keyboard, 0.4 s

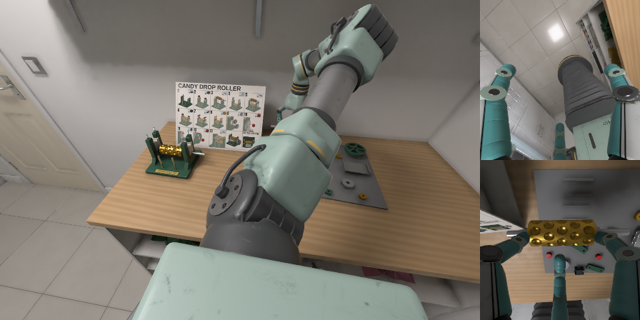R 213 420 659, 0 100 0, 72 0 -69, 68, tips 0 -59 146, 55 35 147, -1 0 135. L -426 149 -24, 0 100 0, 18 0 98, 142, tips 0 82 147, 71 -41 147, -71 -41 147. Base. Head -80 42. Camera 582, 0 67 74, 100 0 0

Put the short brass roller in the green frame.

R> a92 r17 s12 q1 l1 x16 L> a1 s1
